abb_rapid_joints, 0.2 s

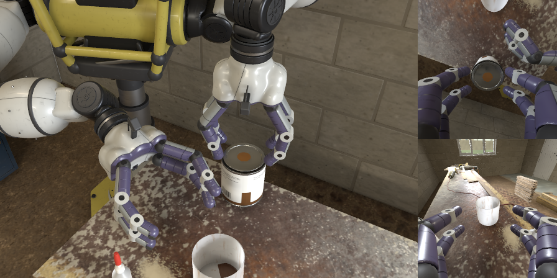R joints 83 0 -79 92 -152 50 -33, 762 391 115, 60 73 -33, 77 -64 -1, 135, tips 30 -80 235, 29 80 235, -29 80 235, -29 -80 235. L joints -14 133 24 109 -50 79 -59, 575 504 154, 1 0 -100, 1 -100 0, 92, tips 29 59 234, 29 -58 234, -29 -58 234, -29 59 234. Torso joints 401. Camera 1295 553 779, -75 -14 -64, -18 98 -1
T_ROB_R: MoveAbsJ [82.5,-0.1,-79.4,92.4,-151.6,49.8,-33.5], vmax, fine, tool0;
T_ROB_R: g_MoveTo 134.8;
T_ROB_R: Set_thumb [29.6,-80.1,234.9];
T_ROB_R: Set_index [29.5,80.4,235.0];
T_ROB_R: Set_middle [-29.5,80.3,235.0];
T_ROB_R: Set_ring [-29.5,-80.0,234.8];
T_ROB_L: MoveAbsJ [-14.0,133.0,23.7,109.2,-50.0,79.1,-59.2], vmax, fine, tool0;
T_ROB_L: g_MoveTo 91.6;
T_ROB_L: Set_thumb [29.5,58.8,234.2];
T_ROB_L: Set_index [29.5,-58.3,234.1];
T_ROB_L: Set_middle [-29.5,-58.4,234.2];
T_ROB_L: Set_ring [-29.5,58.8,234.1];
Set_torso [400.5];

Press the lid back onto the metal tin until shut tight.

T_ROB_R: g_MoveTo 135.2;
T_ROB_R: Set_thumb [29.6,-80.2,235.0];
T_ROB_R: Set_index [29.5,80.2,235.2];
T_ROB_R: Set_ring [-29.5,-81.1,234.5];
T_ROB_L: MoveAbsJ [-14.1,133.1,23.7,109.2,-50.0,79.1,-59.2], vmax, fine, tool0;
T_ROB_L: g_MoveTo 91.8;
T_ROB_L: Set_thumb [29.4,59.1,234.2];
T_ROB_L: Set_index [29.5,-58.2,234.1];
T_ROB_L: Set_middle [-29.5,-58.3,234.2];
T_ROB_L: Set_ring [-29.5,59.2,234.1];
